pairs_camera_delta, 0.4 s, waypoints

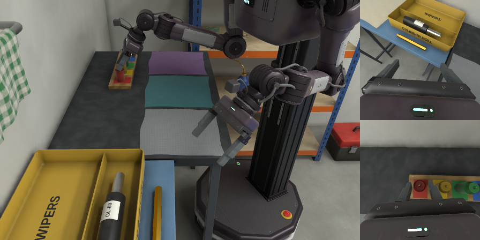R -242 -223 1217, -55 72 43, -14 -58 80, 44. L 73 63 750, -64 75 15, -45 -53 72, 110. Base. Camera 1422, 1 -81 -58

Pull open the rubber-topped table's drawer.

R: position x=+46 y=-28 z=-18 rotation rx=-0.6 ry=-1.4 rz=+2.8 | L: position x=+0 y=+0 z=+0 | base forward=+0 left=+0 turn_left=+0.0
